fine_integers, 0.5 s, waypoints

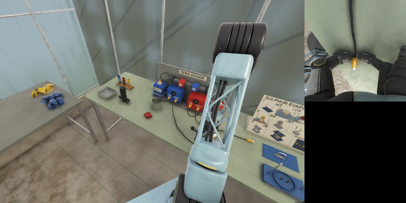R 330 -322 853, 1 -3 -100, 20 -98 3, 13, tips 0 -20 157, 30 125 157, 0 17 160, -30 125 157. Base. Head -23 41. Camera 18 171 1704, 70 -30 -65, -39 -92 0
33021,-32166,85252,30985,3095,104,1329,0,-1967,15655,3034,12495,15672,0,1692,15953,-3034,12482,15692,0,0,0,-4029,7134

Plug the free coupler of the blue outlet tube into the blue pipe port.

32862,-32311,84968,30952,3105,97,226,0,-1471,15760,3034,12542,15639,0,958,15948,-3034,12481,15712,4,0,-3,-4026,7135
